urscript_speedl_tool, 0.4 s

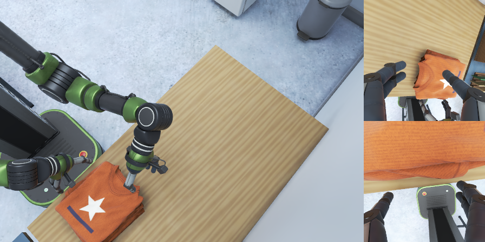R -381 1041 181, 6 100 -6, -70 0 -71, 122, tips 0 -70 146, 12 69 147, -12 69 147. L -118 895 147, -5 94 -32, -55 -30 -78, 70, tips 0 44 146, 12 -43 147, -12 -43 146. Base. Camera 1102, 0 94 35, 100 -1 0

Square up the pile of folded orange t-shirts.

speedl(in_tool([0.020, -0.007, 0.021, 0.00, 0.00, 0.00]), a=5) # right
rq_move(25) # right
set_thumb([0.000, -0.003, 0.000]) # right
set_index([0.000, 0.001, -0.002]) # right
set_middle([0.000, -0.001, 0.000]) # right
speedl(in_tool([0.000, 0.000, 0.000, 0.00, 0.00, 0.00]), a=5) # left
rq_move(113) # left
set_thumb([0.000, 0.000, 0.000]) # left
set_index([0.000, 0.000, 0.000]) # left
set_middle([0.000, 0.000, 0.000]) # left
set_base([0.000, 0.000, 0.000])
